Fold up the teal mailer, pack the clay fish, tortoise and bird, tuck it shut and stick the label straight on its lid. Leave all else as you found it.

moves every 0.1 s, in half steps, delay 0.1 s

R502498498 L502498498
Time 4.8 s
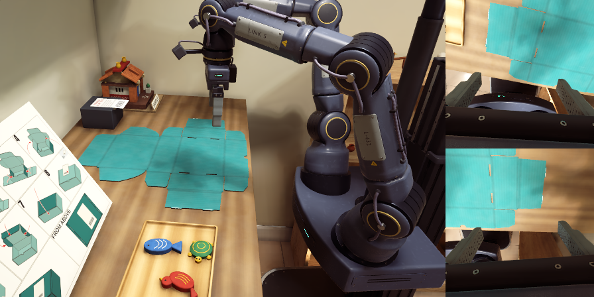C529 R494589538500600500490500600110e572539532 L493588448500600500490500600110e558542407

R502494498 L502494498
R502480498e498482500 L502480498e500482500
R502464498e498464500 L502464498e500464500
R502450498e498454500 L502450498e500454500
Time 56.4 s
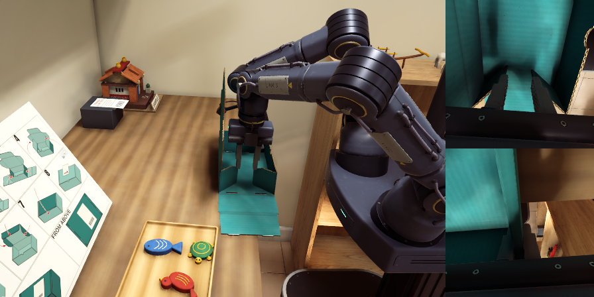C529 R530635496535594501498500600009e566540461 L515627451499600500600501499034e552543386

R502514502502500474500
R502526502500500482500
R502534502e474528496
R502540502e475532492
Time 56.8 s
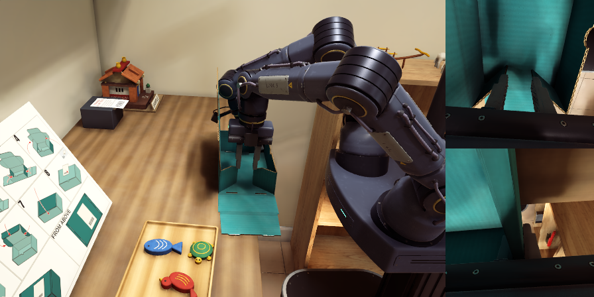C529 R530637496546589501498500600009e560544462 L516627451499600500600501499033e552543387

R503542503500500490510
R507538504501500486505
R509534504
hold
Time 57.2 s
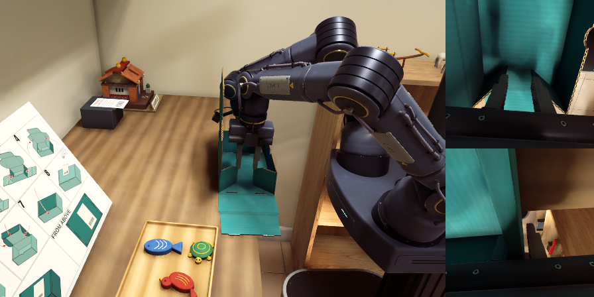C529 R529639496539592501498500600020e562543461 L516627451498600500600502499033e552544387

hold
hold
R511526505503498478500
R511516505502498482500
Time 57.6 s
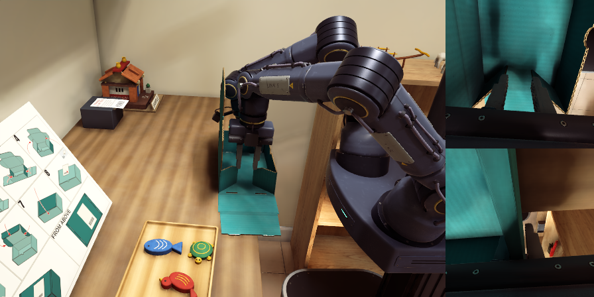C529 R529639496538592500498501600015e562543461 L516627451498600500600502499033e552544386

R513506505503498486500
R513498505505498489497
R514494503504498493496
hold
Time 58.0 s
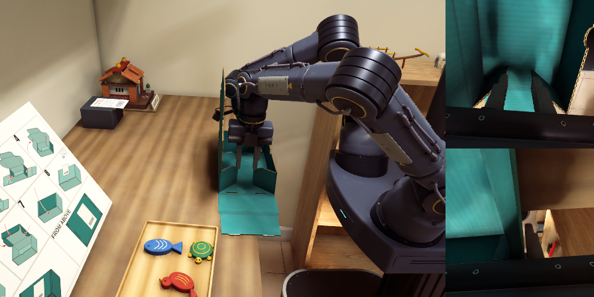C529 R529638496539592501498500600015e563542461 L516627451499600500600501499034e552544386

R508500502
R505502503500500498497
hold
hold
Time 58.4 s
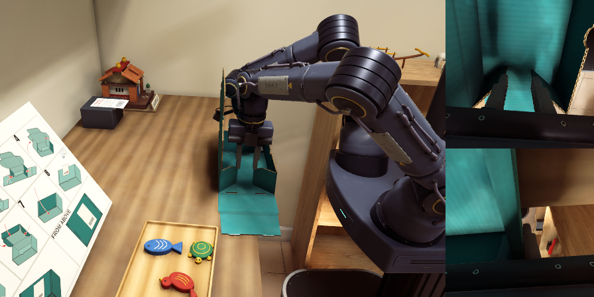C529 R530638496540592501498500600009e563542461 L516627451499600500600501499033e552544386

hold
R506498501500500500495
R506494501501500504495
R503488503500498508500
R502484502500498510500
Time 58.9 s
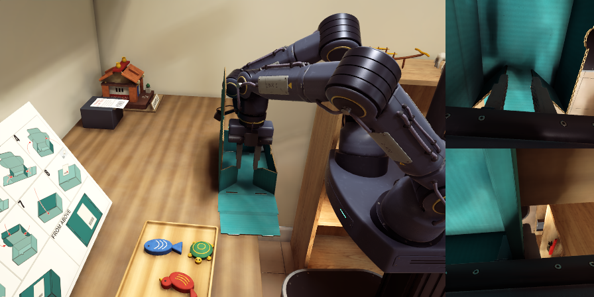C529 R531637496539592501499499600009e565541461 L516626451499600500600501499034e552543386

R499486504
R497490503498498510500
R497492503
hold
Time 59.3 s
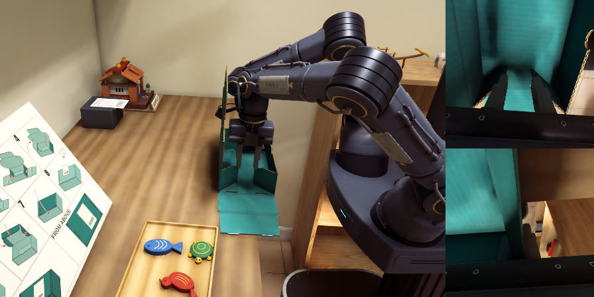C529 R531636496537593503498498600009e566541460 L516626451499600500600501499034e552543386

R497494503494498507500
hold
hold
hold
R500494502496498501509e497498503
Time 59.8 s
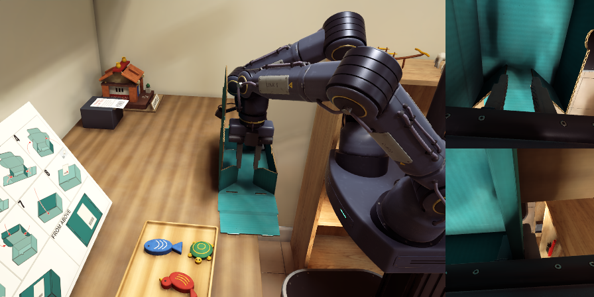C529 R531636496537593503498498600009e566540460 L516626451499600500600501499034e552543386

R500496502495498495500e485508503
R500500502495498487500
R502504502496500479500
R502514500498500479500
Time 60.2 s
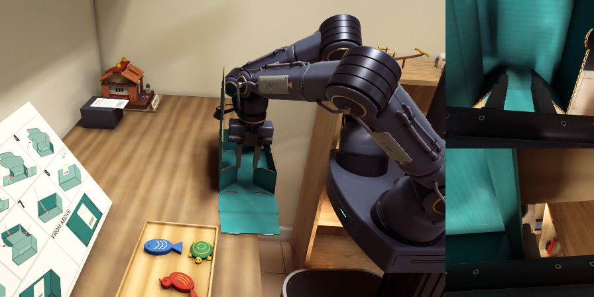C529 R531636497544590501498500600009e562543461 L516627452499600500600501499033e552543387

R500524500
R500536500
R502542500500500490510
R504542499501500486505
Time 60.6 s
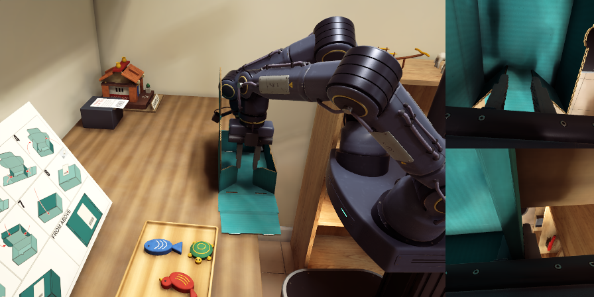C529 R530638497542591501498500600016e561544461 L516627452498600500600502499033e552543387

R506540499
hold
hold
hold
